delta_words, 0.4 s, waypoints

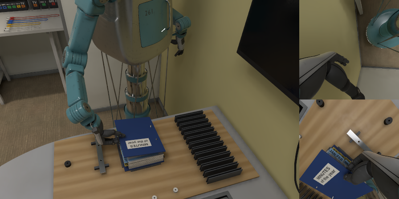R -102 742 607, 88 39 26, -38 92 -9, 3, tips 14 39 124, 21 56 126, 4 57 127. L 151 704 1314, -53 59 61, -65 -74 15, 96, tips 15 12 123, 21 -106 124, 4 -106 125. Base. Camera 1592, 1 66 75, 100 -2 0

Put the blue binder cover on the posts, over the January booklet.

R right 1 tipaway 0 open 11t501494500i500506499m500505499 L right 0 B500500500
